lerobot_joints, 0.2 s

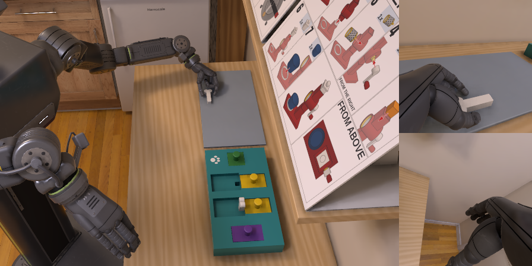R joints 140 40 -119 100 97 -68 56, 544 -164 414, 0 0 -100, 100 0 0, 81, tips 13 -10 103, 18 89 104, 3 90 105, -11 90 102, -24 88 86. L joints -23 39 49 72 95 -63 -14, 335 594 22, 39 -59 -71, -84 -55 0, 20, tips 12 -17 105, 12 -62 105, 6 -37 62, -8 -34 56, -18 -33 50. Torso joints 805. Base. Camera 857 -400 1093, -32 57 -76, 87 49 0
{"right_j1.pos": 140.2, "right_j2.pos": 39.9, "right_j3.pos": -119.1, "right_j4.pos": 100.0, "right_j5.pos": 96.9, "right_j6.pos": -68.3, "right_j7.pos": 56.1, "right_grip.pos": 100, "right_thumb_x.pos": 12.6, "right_thumb_y.pos": -10.4, "right_thumb_z.pos": 103.3, "right_index_x.pos": 17.7, "right_index_y.pos": 89.0, "right_index_z.pos": 104.3, "right_middle_x.pos": 3.3, "right_middle_y.pos": 89.6, "right_middle_z.pos": 105.3, "right_ring_x.pos": -10.5, "right_ring_y.pos": 89.9, "right_ring_z.pos": 102.2, "right_little_x.pos": -23.7, "right_little_y.pos": 87.8, "right_little_z.pos": 85.8, "left_j1.pos": -22.9, "left_j2.pos": 39.3, "left_j3.pos": 48.9, "left_j4.pos": 72.5, "left_j5.pos": 94.9, "left_j6.pos": -62.9, "left_j7.pos": -13.9, "left_grip.pos": 24, "left_thumb_x.pos": 12.5, "left_thumb_y.pos": -17.0, "left_thumb_z.pos": 104.7, "left_index_x.pos": 12.5, "left_index_y.pos": -61.7, "left_index_z.pos": 105.4, "left_middle_x.pos": 5.6, "left_middle_y.pos": -36.6, "left_middle_z.pos": 61.9, "left_ring_x.pos": -8.5, "left_ring_y.pos": -33.6, "left_ring_z.pos": 55.6, "left_little_x.pos": -17.6, "left_little_y.pos": -33.1, "left_little_z.pos": 50.2, "t1.pos": 805.2, "forward.pos": 0.0, "left.pos": 0.0, "turn_left.pos": 0.0}

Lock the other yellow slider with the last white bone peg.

{"right_j1.pos": 140.2, "right_j2.pos": 39.9, "right_j3.pos": -119.1, "right_j4.pos": 100.0, "right_j5.pos": 96.9, "right_j6.pos": -68.3, "right_j7.pos": 56.2, "right_grip.pos": 100, "right_thumb_x.pos": 12.5, "right_thumb_y.pos": -10.3, "right_thumb_z.pos": 103.3, "right_index_x.pos": 17.8, "right_index_y.pos": 89.0, "right_index_z.pos": 104.3, "right_middle_x.pos": 3.3, "right_middle_y.pos": 89.6, "right_middle_z.pos": 105.3, "right_ring_x.pos": -10.6, "right_ring_y.pos": 89.9, "right_ring_z.pos": 102.2, "right_little_x.pos": -23.7, "right_little_y.pos": 87.8, "right_little_z.pos": 85.8, "left_j1.pos": -22.8, "left_j2.pos": 39.2, "left_j3.pos": 48.8, "left_j4.pos": 72.3, "left_j5.pos": 94.8, "left_j6.pos": -62.8, "left_j7.pos": -14.1, "left_grip.pos": 24, "left_thumb_x.pos": 12.5, "left_thumb_y.pos": -18.9, "left_thumb_z.pos": 104.7, "left_index_x.pos": 12.5, "left_index_y.pos": -60.2, "left_index_z.pos": 105.4, "left_middle_x.pos": 5.5, "left_middle_y.pos": -36.5, "left_middle_z.pos": 61.7, "left_ring_x.pos": -8.5, "left_ring_y.pos": -33.6, "left_ring_z.pos": 55.6, "left_little_x.pos": -17.3, "left_little_y.pos": -33.1, "left_little_z.pos": 50.4, "t1.pos": 805.2, "forward.pos": -0.1, "left.pos": 0.1, "turn_left.pos": 0.0}
